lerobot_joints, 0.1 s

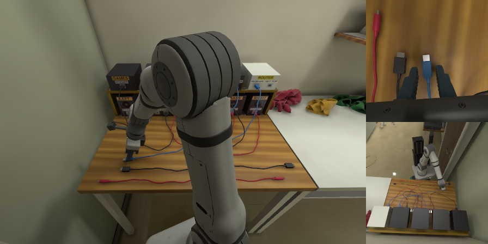R joints -15 13 124 33 38 -90, 466 191 819, 6 37 -93, 99 -17 0, 28. Torso joints 319. Base. Head -21 41. Camera 2 120 1359, 70 -27 -66, -36 -93 0
{"j1.pos": -15.4, "j2.pos": 12.9, "j3.pos": 123.9, "j4.pos": 33.1, "j5.pos": 38.4, "j6.pos": -90.2, "grip.pos": 25, "t1.pos": 319.0, "forward.pos": 0.0, "left.pos": 0.0, "turn_left.pos": 0.0, "pan.pos": -21.2, "tilt.pos": 41.0}

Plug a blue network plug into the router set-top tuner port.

{"j1.pos": -15.6, "j2.pos": 14.8, "j3.pos": 124.9, "j4.pos": 35.4, "j5.pos": 35.9, "j6.pos": -92.9, "grip.pos": 25, "t1.pos": 319.0, "forward.pos": -0.1, "left.pos": 0.0, "turn_left.pos": 0.0, "pan.pos": -21.2, "tilt.pos": 41.0}
